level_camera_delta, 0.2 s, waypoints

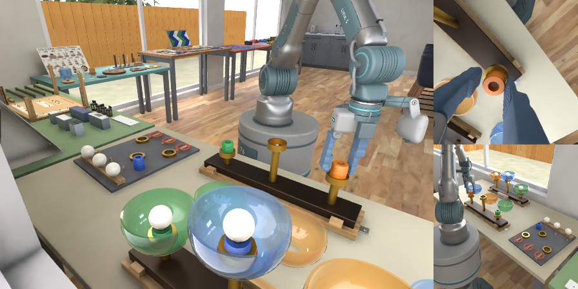R 330 331 548, 0 100 -1, 99 0 -13, 46. Base. Camera 484, 0 44 90, 100 -1 0

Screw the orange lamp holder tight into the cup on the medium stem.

R498500509500448500500 B500500500
